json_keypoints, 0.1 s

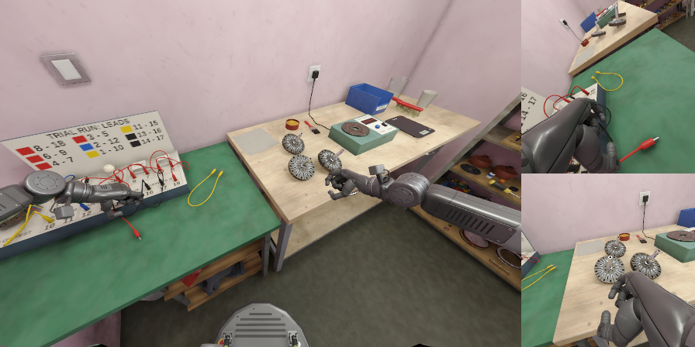R 459 -229 990, 2 67 -74, 100 -3 0, 12, tips 17 28 106, 18 66 108, 6 43 74, -10 40 66, -22 39 60. L 413 458 935, -2 -1 -100, -72 70 0, 24, tips 16 -20 107, 16 -74 107, 6 -43 74, -10 -40 66, -21 -39 59. Base. Head 0 45. Camera 73 0 1459, 70 0 -71, 0 -100 0
{"right": {"points": [456.5, -310.0, 1078.6, 443.3, -228.7, 989.9, 475.2, -229.6, 990.0], "thumb": [17.2, 27.8, 106.3], "index": [17.6, 65.9, 107.7], "middle": [6.2, 43.4, 74.2], "ring": [-10.0, 40.2, 66.2], "little": [-21.6, 39.3, 59.6]}, "left": {"points": [414.5, 459.3, 1055.1, 396.8, 473.3, 935.2, 428.2, 442.6, 935.1], "thumb": [16.0, -19.9, 106.5], "index": [16.4, -74.1, 107.4], "middle": [6.5, -43.4, 74.0], "ring": [-9.9, -39.8, 66.4], "little": [-21.2, -39.0, 59.5]}, "base": [0.0, 0.0, 0.000], "head": [-0.001, 0.784]}

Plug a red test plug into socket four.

{"right": {"points": [456.6, -309.9, 1078.6, 443.4, -228.7, 989.8, 475.2, -229.6, 989.9], "thumb": [17.2, 27.7, 106.3], "index": [17.0, 66.2, 107.6], "middle": [5.5, 43.5, 74.4], "ring": [-9.8, 40.3, 66.7], "little": [-21.2, 39.3, 59.0]}, "left": {"points": [401.7, 482.5, 1011.8, 364.1, 469.6, 897.2, 390.4, 444.7, 897.1], "thumb": [17.0, -22.9, 106.5], "index": [17.4, -69.1, 107.4], "middle": [6.5, -43.4, 75.0], "ring": [-9.9, -40.8, 66.4], "little": [-21.2, -39.0, 60.5]}, "base": [0.0, 0.0, -0.001], "head": [-0.002, 0.784]}
